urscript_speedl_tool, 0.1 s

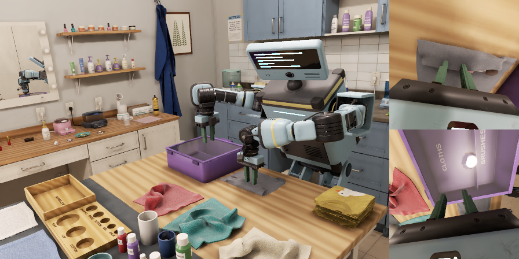R 35 439 1369, 0 100 1, 77 -1 64, 37. L 202 588 1210, 0 100 0, -64 0 77, 29. Base. Camera 619, -2 27 96, 100 7 0

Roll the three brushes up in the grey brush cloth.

speedl(in_tool([0.000, 0.000, 0.000, 0.00, 0.00, 0.00]), a=5) # right
rq_move(169) # right
speedl(in_tool([0.000, -0.001, 0.011, 0.00, 0.00, 0.00]), a=5) # left
rq_move(210) # left
set_base([0.000, 0.000, 0.00])
